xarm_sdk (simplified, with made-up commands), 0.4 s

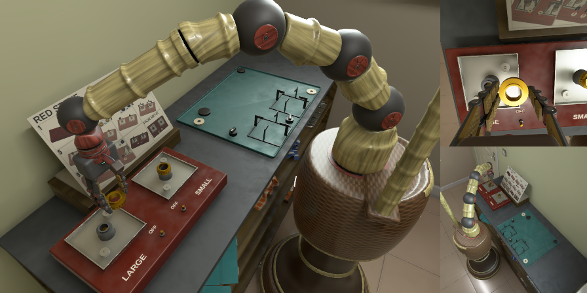R 681 375 170, -1 -1 -100, -26 -97 1, 56. Base. Camera 234 768 816, 24 -70 -67, -95 -31 -2
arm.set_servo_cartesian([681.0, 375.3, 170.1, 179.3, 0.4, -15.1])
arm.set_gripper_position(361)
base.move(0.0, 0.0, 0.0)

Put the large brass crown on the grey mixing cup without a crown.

arm.set_servo_cartesian([691.4, 435.7, 148.0, 180.0, 0.2, -15.1])
arm.set_gripper_position(312)
base.move(0.2, 0.1, 0.0)
